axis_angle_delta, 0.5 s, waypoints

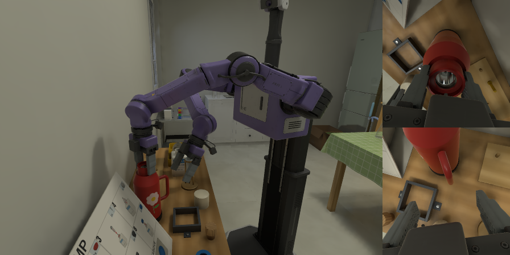R 501 86 150, 53 10 -85, 17 -98 0, 94. L 634 110 211, 0 0 -100, 51 -86 0, 53. Base. Camera 694 763 564, -32 -90 -31, -94 34 -1

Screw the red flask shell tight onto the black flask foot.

right position: 0.0 0.0 0.0
left position: 0.2 0.0 -0.9; rotation: 0.00 0.00 -1.00 30.7; gripper: 4.3
base: 0.0 0.0 0.0
